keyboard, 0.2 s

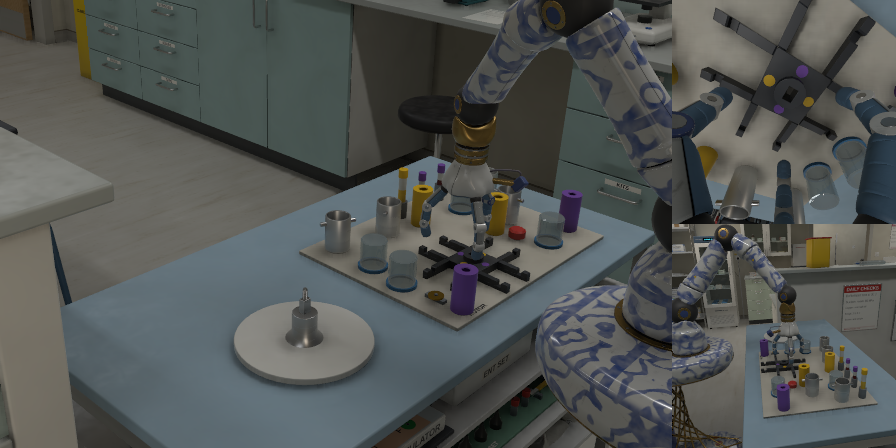R 251 698 1402, 0 100 1, -71 1 -70, 114, tips 0 -65 147, 56 33 147, -57 33 147. Base. Camera 764, 1 44 90, 100 -3 0

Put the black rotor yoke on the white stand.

> d7 r1 s16
